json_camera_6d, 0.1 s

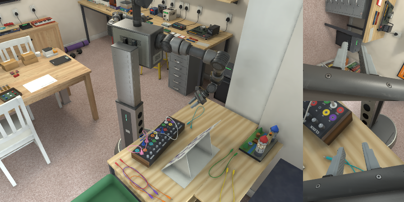R 311 31 1837, -68 62 39, -22 -68 70, 36. L 46 -667 2397, 48 13 87, 49 -86 -15, 25. Base. Camera 2115, -2 -79 -62
{"right": {"position": [0.311, 0.031, 1.837], "rotation": [-0.701, -0.387, -0.599, -0.221, -0.682, 0.698], "gripper": 0.036}, "left": {"position": [0.046, -0.667, 2.397], "rotation": [-0.723, -0.501, 0.476, 0.495, -0.856, -0.149], "gripper": 0.025}, "base": [0.000, 0.000, 0.000]}

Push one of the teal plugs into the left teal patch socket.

{"right": {"position": [0.316, 0.085, 1.839], "rotation": [-0.712, -0.478, -0.514, -0.134, -0.626, 0.768], "gripper": 0.036}, "left": {"position": [0.047, -0.667, 2.397], "rotation": [-0.723, -0.501, 0.476, 0.495, -0.856, -0.150], "gripper": 0.025}, "base": [0.000, 0.000, 0.000]}
